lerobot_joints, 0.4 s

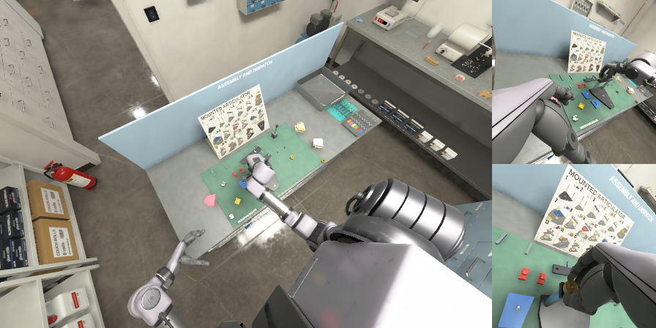R joints -12 -2 100 -26 -56 40, 407 -317 145, 3 -2 -100, 85 -53 4, 19, tips 15 28 124, 22 63 125, 5 62 125, -12 43 56, -28 40 51. L joints -14 6 120 60 -90 8, 298 93 244, -50 -67 -55, -86 47 21, 96, tips 15 12 123, 26 -105 124, 5 -106 125, -16 -106 122, -40 -102 103. Torso joints 752. Base. Head -48 66. Camera 200 -44 962, 27 -30 -91, -74 -67 0
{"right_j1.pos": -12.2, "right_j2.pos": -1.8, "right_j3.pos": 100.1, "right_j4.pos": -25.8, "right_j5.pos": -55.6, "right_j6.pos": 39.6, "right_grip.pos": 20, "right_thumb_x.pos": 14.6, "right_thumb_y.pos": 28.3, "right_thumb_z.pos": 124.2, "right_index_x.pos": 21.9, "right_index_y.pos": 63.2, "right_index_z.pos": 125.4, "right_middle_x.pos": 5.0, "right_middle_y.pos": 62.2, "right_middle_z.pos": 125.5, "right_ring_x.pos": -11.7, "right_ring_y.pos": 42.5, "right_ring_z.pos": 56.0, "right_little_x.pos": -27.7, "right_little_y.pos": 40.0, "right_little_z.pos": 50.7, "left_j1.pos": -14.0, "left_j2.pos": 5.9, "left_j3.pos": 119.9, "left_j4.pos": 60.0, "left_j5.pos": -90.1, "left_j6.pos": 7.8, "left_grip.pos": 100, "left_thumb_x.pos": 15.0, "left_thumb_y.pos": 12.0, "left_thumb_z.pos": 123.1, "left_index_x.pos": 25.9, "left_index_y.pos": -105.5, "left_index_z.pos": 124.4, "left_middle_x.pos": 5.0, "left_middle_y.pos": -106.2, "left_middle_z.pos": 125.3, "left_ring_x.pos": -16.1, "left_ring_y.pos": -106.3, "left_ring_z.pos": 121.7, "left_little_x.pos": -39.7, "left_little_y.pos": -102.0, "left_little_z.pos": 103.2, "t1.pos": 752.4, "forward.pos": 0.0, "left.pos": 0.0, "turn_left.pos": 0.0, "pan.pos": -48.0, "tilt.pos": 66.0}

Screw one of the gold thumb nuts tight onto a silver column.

{"right_j1.pos": -12.2, "right_j2.pos": -1.8, "right_j3.pos": 100.0, "right_j4.pos": -25.8, "right_j5.pos": -55.5, "right_j6.pos": 39.7, "right_grip.pos": 30, "right_thumb_x.pos": 14.6, "right_thumb_y.pos": 21.8, "right_thumb_z.pos": 124.2, "right_index_x.pos": 22.5, "right_index_y.pos": 69.7, "right_index_z.pos": 125.3, "right_middle_x.pos": 5.0, "right_middle_y.pos": 69.7, "right_middle_z.pos": 125.5, "right_ring_x.pos": -11.7, "right_ring_y.pos": 42.1, "right_ring_z.pos": 57.4, "right_little_x.pos": -27.3, "right_little_y.pos": 39.3, "right_little_z.pos": 51.2, "left_j1.pos": -13.9, "left_j2.pos": 5.9, "left_j3.pos": 119.9, "left_j4.pos": 60.0, "left_j5.pos": -90.1, "left_j6.pos": 7.8, "left_grip.pos": 100, "left_thumb_x.pos": 15.0, "left_thumb_y.pos": 11.9, "left_thumb_z.pos": 123.1, "left_index_x.pos": 25.9, "left_index_y.pos": -105.4, "left_index_z.pos": 124.4, "left_middle_x.pos": 5.0, "left_middle_y.pos": -106.2, "left_middle_z.pos": 125.3, "left_ring_x.pos": -16.1, "left_ring_y.pos": -106.3, "left_ring_z.pos": 121.7, "left_little_x.pos": -39.7, "left_little_y.pos": -102.0, "left_little_z.pos": 103.2, "t1.pos": 752.3, "forward.pos": 0.1, "left.pos": -0.1, "turn_left.pos": 0.0, "pan.pos": -48.0, "tilt.pos": 66.0}
